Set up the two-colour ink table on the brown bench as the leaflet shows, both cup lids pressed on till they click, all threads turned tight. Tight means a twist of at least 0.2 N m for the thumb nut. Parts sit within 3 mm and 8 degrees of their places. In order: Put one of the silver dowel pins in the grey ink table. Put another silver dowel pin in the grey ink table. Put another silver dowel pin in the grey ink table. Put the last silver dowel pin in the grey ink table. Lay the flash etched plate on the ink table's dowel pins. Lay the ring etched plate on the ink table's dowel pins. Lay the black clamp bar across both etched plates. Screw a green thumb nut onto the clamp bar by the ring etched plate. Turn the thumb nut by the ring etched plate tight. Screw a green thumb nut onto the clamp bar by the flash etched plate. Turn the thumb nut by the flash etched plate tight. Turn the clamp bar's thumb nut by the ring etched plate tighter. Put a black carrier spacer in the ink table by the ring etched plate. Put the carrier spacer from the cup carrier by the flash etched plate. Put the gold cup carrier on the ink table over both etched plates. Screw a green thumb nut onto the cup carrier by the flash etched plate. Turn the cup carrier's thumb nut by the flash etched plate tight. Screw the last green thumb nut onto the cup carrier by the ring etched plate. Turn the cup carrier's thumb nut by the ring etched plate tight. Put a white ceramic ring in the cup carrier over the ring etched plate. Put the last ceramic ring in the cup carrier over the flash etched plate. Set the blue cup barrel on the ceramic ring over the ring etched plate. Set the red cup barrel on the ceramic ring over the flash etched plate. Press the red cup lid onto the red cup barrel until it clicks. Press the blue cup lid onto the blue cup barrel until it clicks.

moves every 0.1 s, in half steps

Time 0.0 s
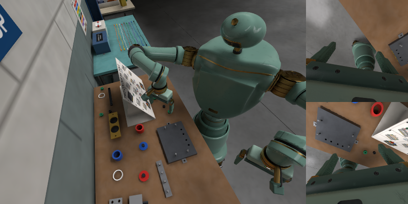C550 R498648362499600500419500559110e468606426 L581653283499600500419499559110e652613289

hold
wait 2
Re502496501 Le499496502
hold
R502500501e501490503 L501500503e501494503
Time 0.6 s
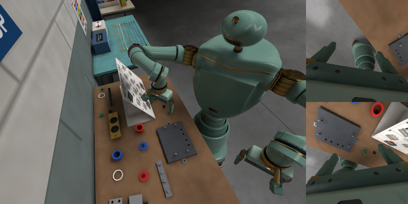C550 R498648362500600500419500559110e468605427 L581653283499600500419499559110e652613289

Re503488504 Le503492504
Re503484504 Le502488505
R501502503e503486504 L502502501e502488505
Re503484506 Le503486506
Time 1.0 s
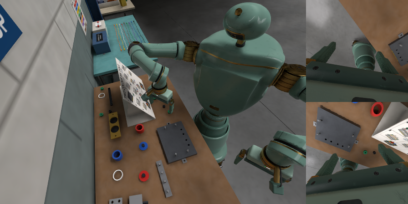C550 R498648362499600500419500559110e469602427 L581653283499600500419500559110e652610290

Re504482505 Le503486506
Re504480505 Le503486506
Re504480505 Le503484506
Re504478505 Le502482508
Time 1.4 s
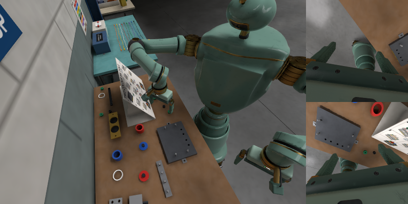C550 R498648362499600500419500559110e470598428 L581653283499600500419500559110e652607292

Re505478503 L501500503e502482508
Re505476503 Le502480508
Re505478503 Le502482508
Re505478503 Le502482508
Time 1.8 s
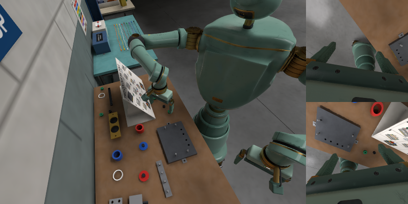C550 R498648362499600500419500559110e471593429 L581653283500600500419500559110e653603293

R502500501e505478503 Le502480508
Re503480502 Le501482507
R502498501e503480502 Le501484507
Re503480502 L502498501e501484507
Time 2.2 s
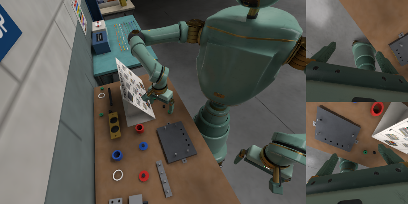C550 R498648362499600500419500559110e472588429 L581653283500600500419500559110e652599295

Re503482502 Le501482507
Re503482502 Le501482507
Re503482502 Le501482507
R501498503e504482500 Le501482507
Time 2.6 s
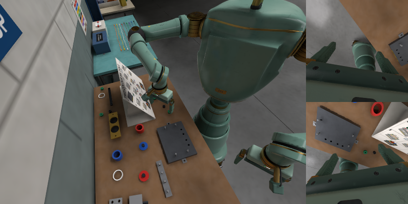C550 R498648362499600500419500559110e473584429 L581653283499600500419500559110e652595296

Re504484500 L501498503e499486506
Re503488499 Le500490504
Re502492501 Le501492503
Re502494501 Le501494503
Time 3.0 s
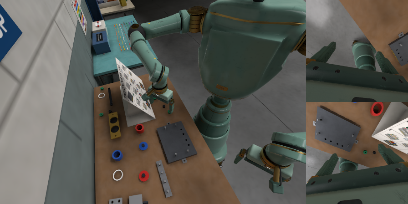C550 R498648362499600500419499559110e474581429 L581653283499600500419500559110e652592297

R500496500
hold
R502498501
hold
hold
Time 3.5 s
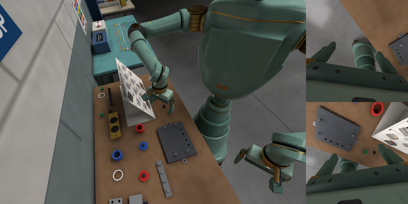C550 R498648362499600500419500559110e474581429 L581653283499600500419500559110e652592298

hold
R503498499498502499500
R506498497498504495500
R513500493498506492500e500500500
R520500488497510489500e501498494
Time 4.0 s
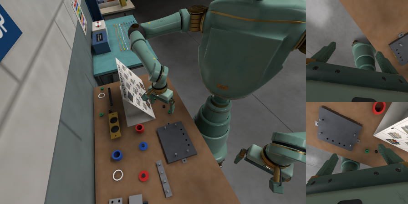C550 R499648361503600499421503561110e474581429 L581653283499600500419500559110e652592298

R527498485495514484500e501502498
R533496482494518478500e501502498
R538496478493522476500e500502500
R542492473492524473500e500506500
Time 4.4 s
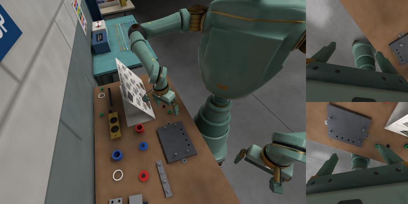C550 R506648357517598493431517571110e474581428 L581653283499600500419500559110e652592298

R548486467493530467500e501506498
R550480459494536462500e501506498
R551474453494540458500e501508498
R552468449494544453500e501508498
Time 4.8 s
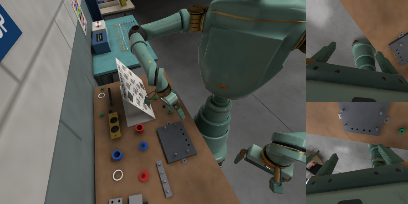C550 R517644348540590481459536584110e474583427 L581653283499600500419500559110e652592298

R547458439497550448500e501508498
R540448433499556444500e501506498
R529440427502560439500e501506498
R517434420503566433500e502508497
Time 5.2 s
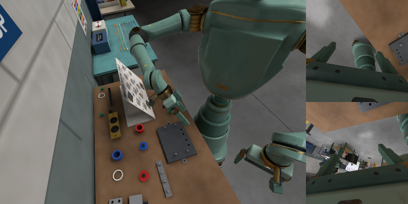C550 R526634334561568460512542590110e475584425 L581653283499600500419500559110e652592298

R499430415505570429500e502510497
R480428413510572425500e503512495
R458432410513574420500e503514495
R436440414515576416500e504514493
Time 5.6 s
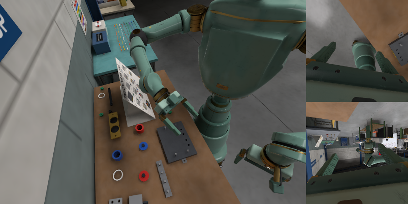C550 R522619314560537429573510568110e476586423 L581653283499600500419500559110e652592298

R413450422516578413500e504514493
R394462432517582409500e504514493
R378484443518584407500
R367506460520584406500
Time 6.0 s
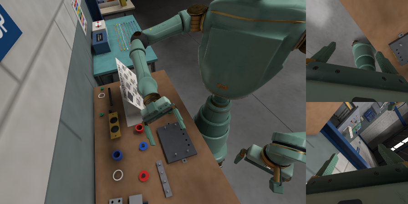C550 R504611300533518407586454522110e477588422 L581653283499600500419500559110e652592298

R363528479520584406500
R367550497520584406500
R376570518520586406500
R389586539523586410500e505512491
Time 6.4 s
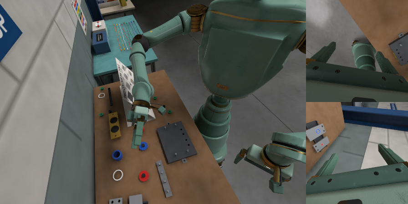C550 R471620297482529406520408467110e478591420 L581653283499600500419500559110e652592298

R406598558523588414500e505510491
R426598571524588420500
R445586577524586424500
R459560573521588429500
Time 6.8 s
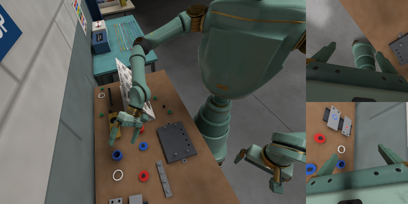C550 R454641311459563434441427467110e479594418 L581653283499600500419500559110e652592298

R468524565515592433500e509482468
R480492548506592439500e509468464
R490470534501588448500e511464460
R500460525501582457500e513464459
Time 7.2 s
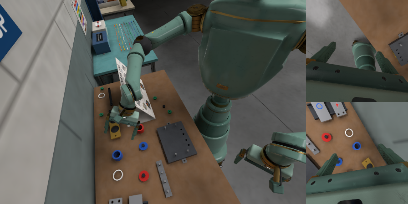C550 R449642322461586466408465518110e481588412 L581653283499600500419500559110e652592298

R507454520501576462500
R515450518499570465500
R519448515500566468500
R522450514502560471500
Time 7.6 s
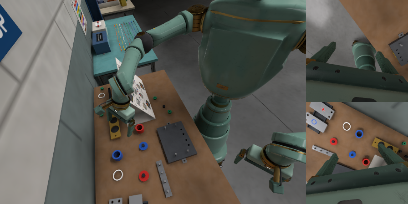C550 R452632326473595484425490565110e483581405 L581653283499600500419500559110e652592298

R524450514503554474500
R524450511503550479500
R523452508504544481500
R523456508505540482500
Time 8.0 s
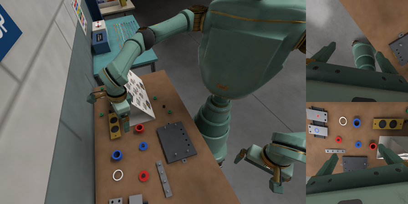C550 R457621328486599493454500589110e486575401 L581653283499600500419500559110e652592298

R521462507504534484500
R519464506504528489500
R517468507503524490500
R515472506502520492500
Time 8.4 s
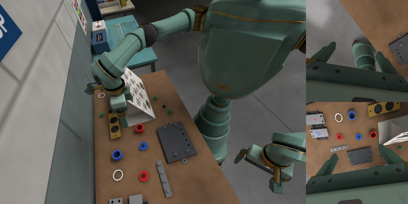C550 R461614330495600498475501597110e488570398 L581653283499600500419500559110e652592298

R511478504502516492500
R508484502503510495500
R506490501501508498500
R503494502
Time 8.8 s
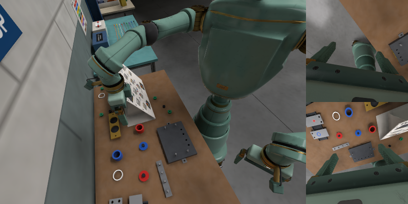C550 R463610330499600499484500599110e489568397 L581653283499600500419500559110e652592298

R501496503
hold
hold
R494502519501502498460 L494486510496514503460
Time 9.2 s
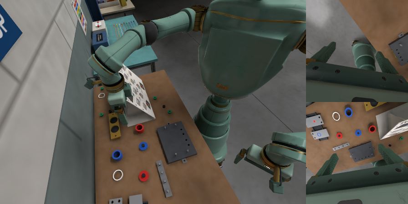C550 R463610330499600499485501599110e489567397 L581653283499600500419500559110e652592298

R485506540501504498460 L486472522493528508460
R476512560500504500460 L480466528491534509460
R471514573500506500460 L480466528491534509460
R468516583500508500461 L480468528492534510460
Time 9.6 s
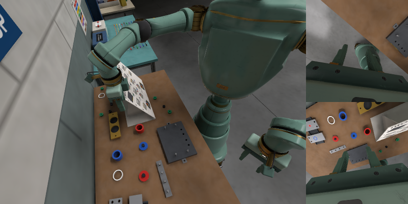C550 R458612342499600499488500599032e481569410 L577646288493600494435500576035e653590298

R465516588501510498500 L480468528495534509489
R464516590501510498500 L480466528495534509500
R464516590499508497500 L479466529494534510500
R463518591501508498500 L479466529496536511500
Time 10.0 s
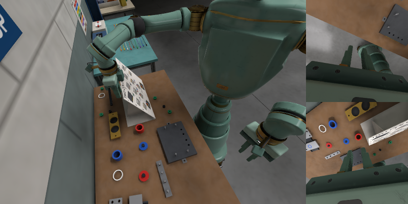C550 R450616361499600499495501600023e474572430 L573639294484598492457500590024e654589297

R464518590501510498500 L480466528498536512500
R465516588500510500500 L482468529498534512500
R466516586500508500500 L481468530499534511500
R465516588501508498500 L481466530499534511500
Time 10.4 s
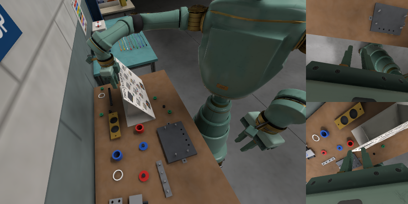C550 R443620378499600499501501600023e472574447 L569633300475597495480500598024e654589297

R464516590501508498500 L479466529498534512500
R467516584500508500500 L481468530500534512500
R470514575500508500500 L484472528501530510500
R477510558502506501500 L491482516501518507500
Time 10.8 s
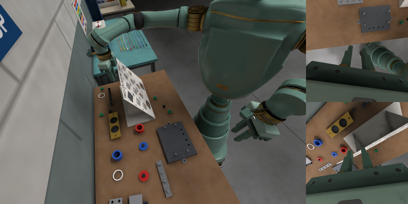C550 R435624399500600499508501600023e473576460 L564625307466594503508500600024e653588297

R483508543502504501500 L497494505
R493504521
R498500508
hold
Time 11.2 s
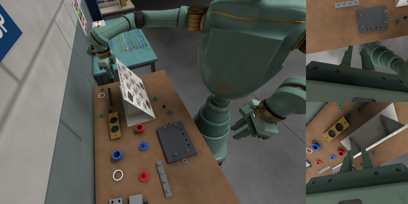C550 R432625405500600499510501600023e474577464 L564624308465593504511500599024e653589297

R500498500500502500500
hold
hold
hold
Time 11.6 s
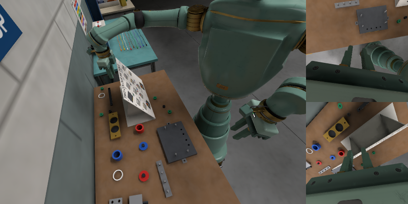C550 R432625405500600499511501599023e474577464 L564624308465593504511500599024e653589297

B502503494
B505507483
B509511470
B512516460
